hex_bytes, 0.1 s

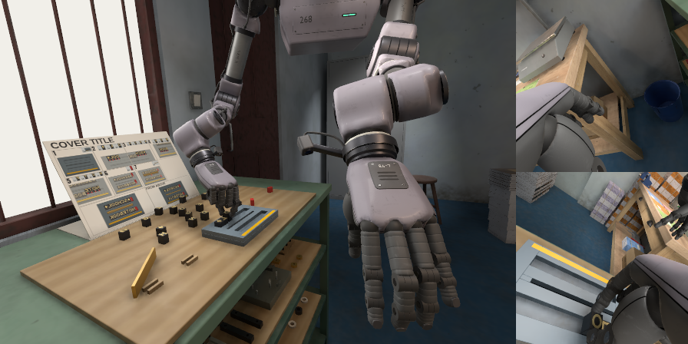R -95 232 607, 0 100 0, 74 0 -67, 6, tips 14 31 124, 22 60 125, 5 45 63, -12 42 56, -28 40 51. L 120 187 257, 0 100 0, 12 0 99, 96, tips 15 12 123, 26 -105 124, 5 -106 125, -16 -106 122, -40 -102 103. Base. Camera 292, -1 21 98, 100 5 0

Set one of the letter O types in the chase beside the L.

7FE80081E800800800FFF800800800800800800800800800800800800800800800800800800800800800000800800800800800800800800800800800800800800800800800800
